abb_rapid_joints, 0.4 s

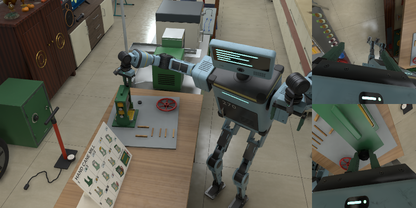R joints 0 85 49 77 80 -112 155, 338 -703 257, 0 0 -100, 12 -99 0, 29. L joints 20 130 42 103 -42 106 -142, 348 333 494, 0 0 -100, 0 -100 0, 110. Torso joints 418. Base. Camera 1457 558 1390, -58 -53 -62, -65 76 -3
T_ROB_R: MoveAbsJ [0.2,84.9,49.1,76.8,79.6,-112.0,154.7], vmax, fine, tool0;
T_ROB_R: g_MoveTo 28.7;
T_ROB_L: MoveAbsJ [19.6,129.9,41.6,103.1,-41.7,105.9,-142.2], vmax, fine, tool0;
T_ROB_L: g_MoveTo 110.0;
Set_torso [418.0];
Set_base [0.0,0.0,0.0];

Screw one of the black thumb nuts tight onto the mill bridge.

T_ROB_R: MoveAbsJ [0.2,84.9,49.1,76.8,79.6,-112.0,157.4], vmax, fine, tool0;
T_ROB_R: g_MoveTo 38.7;
Set_base [0.1,0.0,0.0];
